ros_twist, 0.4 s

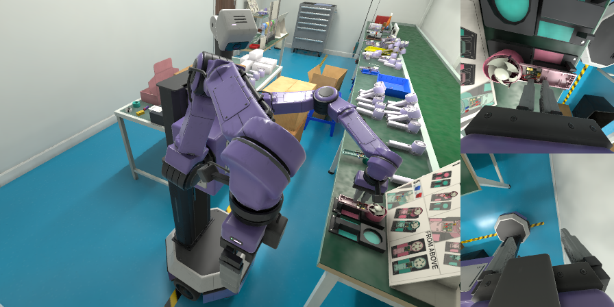R 367 -441 344, 0 0 -100, 0 -100 0, 94. L 583 137 61, -1 18 -98, -100 -7 0, 16. Base. Camera 433 -645 720, -37 70 -61, 87 50 5

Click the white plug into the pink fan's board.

right_twist: {linear: {x: 0.000, y: 0.000, z: 0.000}, angular: {x: 0.00, y: 0.00, z: 0.00}}
right_gripper: {position: 0.094}
left_twist: {linear: {x: -0.002, y: 0.017, z: 0.019}, angular: {x: -0.02, y: -0.01, z: 0.01}}
left_gripper: {position: 0.008}
cmd_vel: {linear: {x: 0.000, y: 0.000}, angular: {z: 0.000}}
